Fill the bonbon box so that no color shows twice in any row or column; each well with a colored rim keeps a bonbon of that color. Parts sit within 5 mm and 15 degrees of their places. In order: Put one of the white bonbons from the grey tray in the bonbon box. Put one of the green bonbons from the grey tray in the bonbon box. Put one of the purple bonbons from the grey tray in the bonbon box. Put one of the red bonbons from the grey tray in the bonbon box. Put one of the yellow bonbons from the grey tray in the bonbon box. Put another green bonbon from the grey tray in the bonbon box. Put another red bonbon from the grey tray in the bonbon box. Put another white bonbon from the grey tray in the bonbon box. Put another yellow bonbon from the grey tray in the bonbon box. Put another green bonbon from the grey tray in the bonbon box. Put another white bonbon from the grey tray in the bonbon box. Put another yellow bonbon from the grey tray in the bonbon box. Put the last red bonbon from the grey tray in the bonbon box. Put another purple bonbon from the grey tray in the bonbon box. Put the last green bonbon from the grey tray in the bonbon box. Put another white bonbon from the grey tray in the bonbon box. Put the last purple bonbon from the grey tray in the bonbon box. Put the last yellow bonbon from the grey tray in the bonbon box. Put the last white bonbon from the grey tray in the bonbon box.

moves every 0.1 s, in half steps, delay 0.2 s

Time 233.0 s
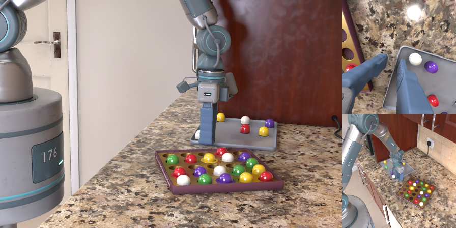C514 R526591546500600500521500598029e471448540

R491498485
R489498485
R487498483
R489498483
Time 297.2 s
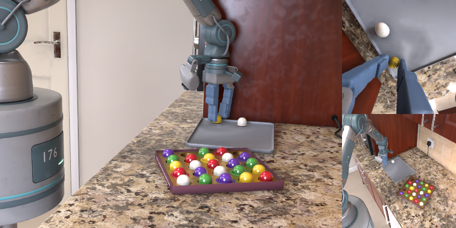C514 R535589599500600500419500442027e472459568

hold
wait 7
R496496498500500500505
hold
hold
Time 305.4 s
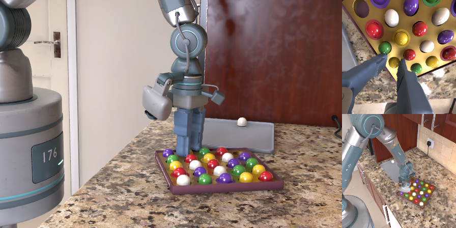C514 R510588511500600500444500417030e463441520

R538458575
R545476592500500500497
R550490600
R550494602
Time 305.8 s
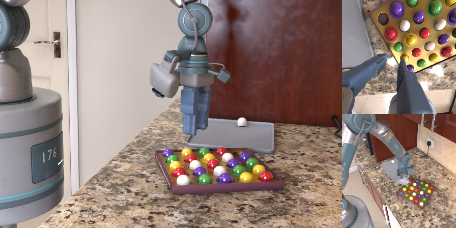C514 R515577521500600500443500418030e458436526

R550498600
R550498600
R550500600
R548498600
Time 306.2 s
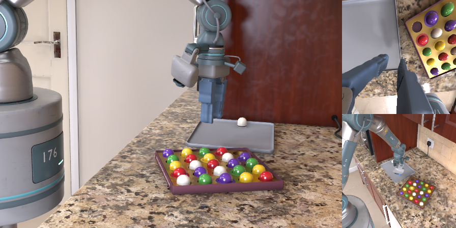C514 R527576542500600499443499418027e463440538

R550498600
R551498598
R551500598
R549504596
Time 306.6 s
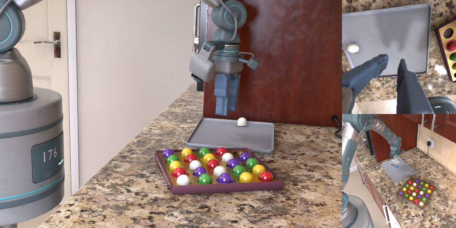C514 R538576564500600499443499418027e469447549

R542512585
R535518569
R521524542
R509526519
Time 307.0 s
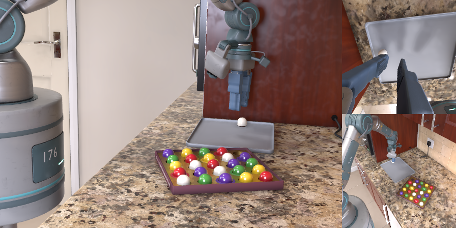C514 R549577584499600499443499418027e475458559

R502516504
R498504500
hold
hold
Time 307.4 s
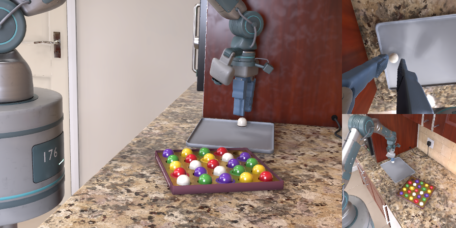C514 R552583591500600500443500418027e479464563

hold
hold
R498496496
R496496496
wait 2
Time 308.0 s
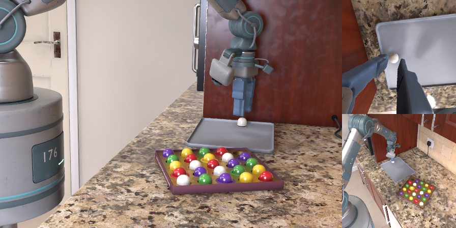C514 R552583590500600500443500418027e478464563

hold
R500510500
R502522500
R502526500
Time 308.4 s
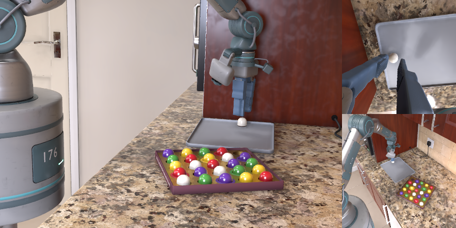C514 R552583590500600500443500418027e478463563

R500522500
R498514500
R498506500
R498500500
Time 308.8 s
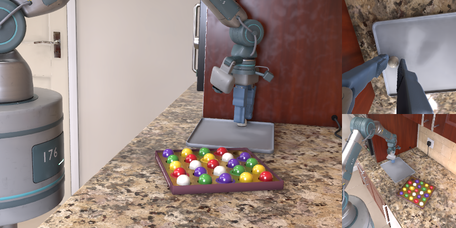C514 R553589591500600500443500418027e480467563

hold
R498498500500500500497
hold
hold
R496496498
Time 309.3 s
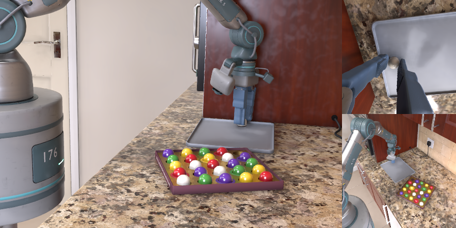C514 R553589591500600500443500418027e481468564

hold
hold
hold
hold
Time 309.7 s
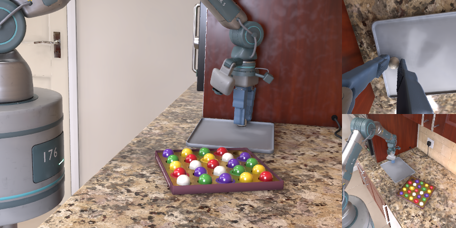C514 R553589591500600500443500418024e481468564

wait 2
R498478498
R496458496
R494440477
R489438455
R488452423
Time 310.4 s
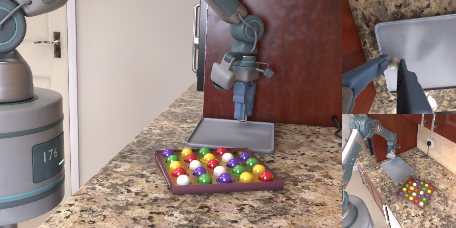C514 R553584590500600500443500417024e480466563

R484472400
R481488388
R481494388
R481496388
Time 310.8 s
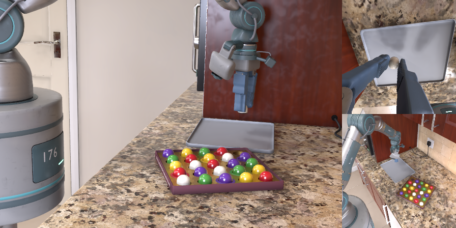C514 R550576573500600501443501418024e476456554

R481496388
R479498388
R479498388
R481500388
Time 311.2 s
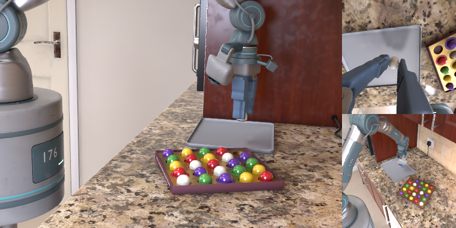C514 R546576549500600501443501418024e473450542

R482502390
R483510404
R486518423
R490526451
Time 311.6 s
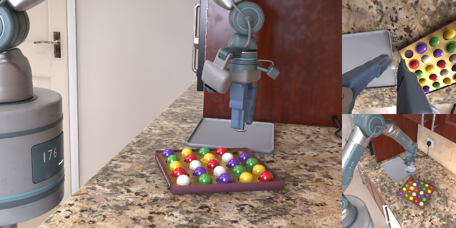C514 R542577526500600501443500418024e472448530

R494528475
R496516494
hold
hold
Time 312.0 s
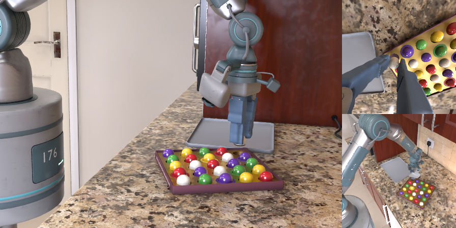C514 R541582517500600500444500417024e473450524

R498498500
hold
hold
hold
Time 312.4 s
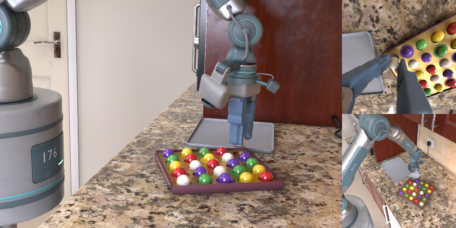C514 R541583517500600500443500418024e474450524

R498498502
hold
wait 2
R500508500
R500520500
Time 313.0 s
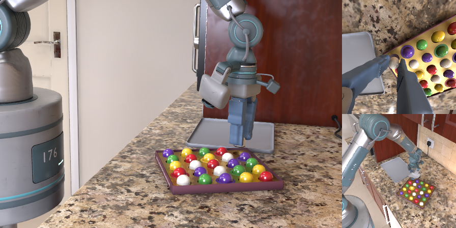C514 R541583517500600500443500418024e474450524

R500524502
R500520500
R498512500
R498506500500500500506
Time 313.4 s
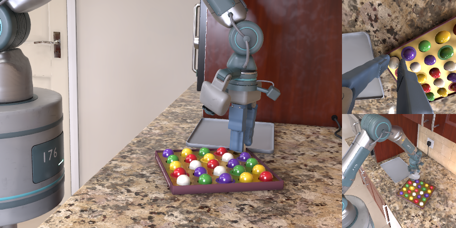C514 R541587517500600500443500418024e476453524

R498500500
hold
hold
hold
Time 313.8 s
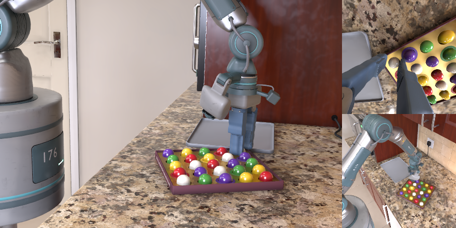C514 R541589517500600500443500418030e477454524

hold
R498482500
R496462500
R492440501
R484426503
R467416508
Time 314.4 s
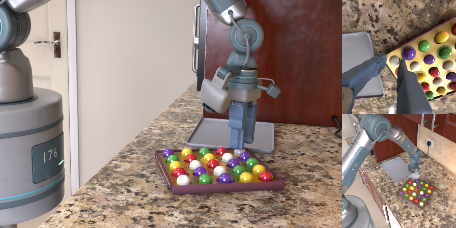C514 R541584517500600500443500418030e475452524

R449414512500500500540
R437418515500500500540
R434424517500500500540
R441436515500500502540
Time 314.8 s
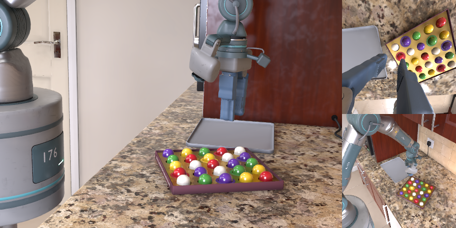C514 R534566519500600500443500418031e464440526

R449446512502500502528
R463460507
R474470504
R484484503500500502500
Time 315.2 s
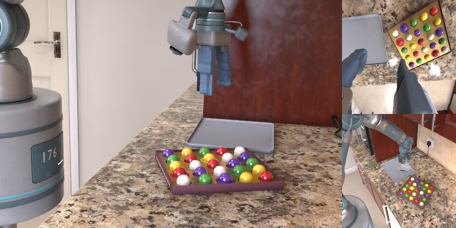C514 R522554523501600500444500417080e449430528

R494494502
hold
hold
hold
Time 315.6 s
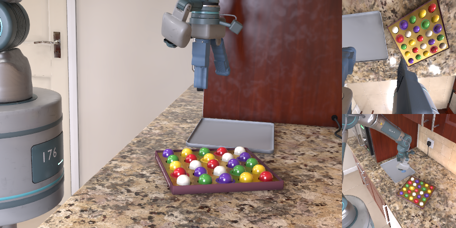C514 R520551523500600500444500417090e445428529

hold
hold
hold
hold
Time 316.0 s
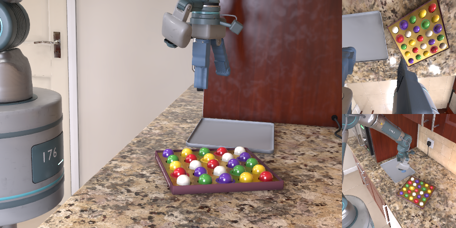C514 R520551523500600500444500417090e445428529

hold
hold
hold
hold
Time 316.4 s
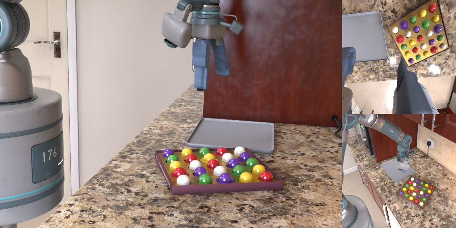C514 R520551523500600500444500417090e445428529

done
